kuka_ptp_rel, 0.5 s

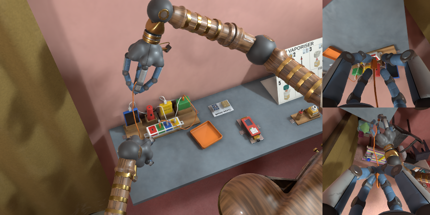R joints -1 89 -56 73 94 -96 -74, 656 261 584, -13 49 -86, -84 41 35, 4, tips 0 -11 179, 14 0 179, 1 13 179, -11 0 178. L joints 81 61 -96 123 60 -71 -40, 630 297 198, 40 -30 -87, -8 93 -36, 40, tips 0 32 178, 28 0 178, 0 -28 178, -28 0 178. Torso joints 508. Base. Camera -44 514 1425, 54 -27 -80, -51 -86 -6

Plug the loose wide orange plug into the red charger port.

R: GRIP(0.0)
L: PTP_REL {A1 -5.83, A2 3.10, A3 2.10, A4 -2.57, A5 4.16, A6 -6.03, A7 3.01}
L: GRIP(25.1)
L: SET_thumb({thumb_x 0.0, thumb_y -9.4, thumb_z 0.1})
L: SET_index({index_x -11.1, index_y 0.0, index_z 0.5})
L: SET_middle({middle_x -0.3, middle_y 10.5, middle_z 0.0})
L: SET_ring({ring_x 9.4, ring_y 0.0, ring_z 0.0})
